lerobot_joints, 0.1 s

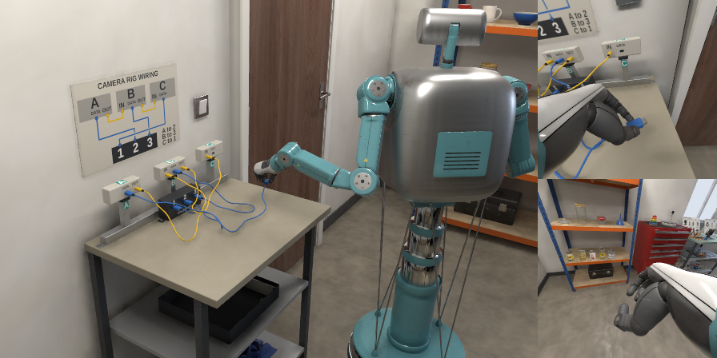R joints 4 22 4 137 -8 -99 86, 430 -370 213, 55 15 -82, 26 -97 0, 10, tips 18 30 107, 17 65 108, 7 44 74. L joints -24 3 65 117 42 -60 28, 208 575 87, 50 -17 -85, -31 -95 1, 4, tips 16 -33 124, 16 -59 126, 6 -45 62. Torso joints 389. Base. Camera -1566 788 860, 91 -11 -39, -12 -99 2
{"right_j1.pos": 3.7, "right_j2.pos": 21.9, "right_j3.pos": 4.3, "right_j4.pos": 137.0, "right_j5.pos": -8.0, "right_j6.pos": -98.8, "right_j7.pos": 86.3, "right_grip.pos": 10, "right_thumb_x.pos": 17.7, "right_thumb_y.pos": 29.6, "right_thumb_z.pos": 106.6, "right_index_x.pos": 17.4, "right_index_y.pos": 64.6, "right_index_z.pos": 108.2, "right_middle_x.pos": 6.6, "right_middle_y.pos": 43.9, "right_middle_z.pos": 73.6, "left_j1.pos": -24.3, "left_j2.pos": 3.2, "left_j3.pos": 64.5, "left_j4.pos": 117.0, "left_j5.pos": 41.6, "left_j6.pos": -60.3, "left_j7.pos": 27.6, "left_grip.pos": 5, "left_thumb_x.pos": 16.2, "left_thumb_y.pos": -32.6, "left_thumb_z.pos": 124.1, "left_index_x.pos": 15.6, "left_index_y.pos": -58.7, "left_index_z.pos": 125.5, "left_middle_x.pos": 6.1, "left_middle_y.pos": -45.3, "left_middle_z.pos": 62.4, "t1.pos": 389.3, "forward.pos": 0.0, "left.pos": 0.0, "turn_left.pos": 0.0}

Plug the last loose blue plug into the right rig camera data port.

{"right_j1.pos": 3.7, "right_j2.pos": 21.9, "right_j3.pos": 4.3, "right_j4.pos": 136.9, "right_j5.pos": -8.0, "right_j6.pos": -98.7, "right_j7.pos": 86.3, "right_grip.pos": 10, "right_thumb_x.pos": 17.4, "right_thumb_y.pos": 29.2, "right_thumb_z.pos": 106.4, "right_index_x.pos": 17.3, "right_index_y.pos": 64.5, "right_index_z.pos": 108.2, "right_middle_x.pos": 6.6, "right_middle_y.pos": 44.1, "right_middle_z.pos": 73.3, "left_j1.pos": -17.7, "left_j2.pos": 3.2, "left_j3.pos": 64.6, "left_j4.pos": 119.0, "left_j5.pos": 28.6, "left_j6.pos": -64.0, "left_j7.pos": 37.6, "left_grip.pos": 0, "left_thumb_x.pos": 18.2, "left_thumb_y.pos": -49.6, "left_thumb_z.pos": 118.5, "left_index_x.pos": 18.9, "left_index_y.pos": -41.2, "left_index_z.pos": 119.0, "left_middle_x.pos": 6.1, "left_middle_y.pos": -45.3, "left_middle_z.pos": 63.0, "t1.pos": 389.3, "forward.pos": -0.1, "left.pos": 0.2, "turn_left.pos": 0.0}
